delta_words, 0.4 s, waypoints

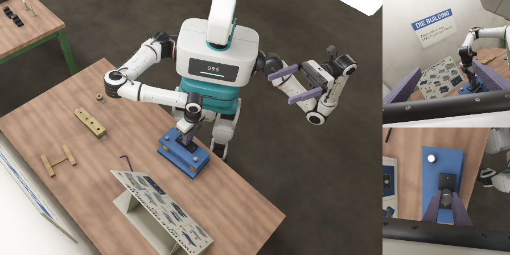R 67 1142 665, -3 100 -4, 67 5 74, 26. L 377 793 685, -93 15 -35, -31 22 92, 128. Base. Camera 1283, 6 84 54, 100 -7 0

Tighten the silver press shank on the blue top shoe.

R right 0 tipnear 2 cw 49 tipright 2 close 26 L right 0 B500500500
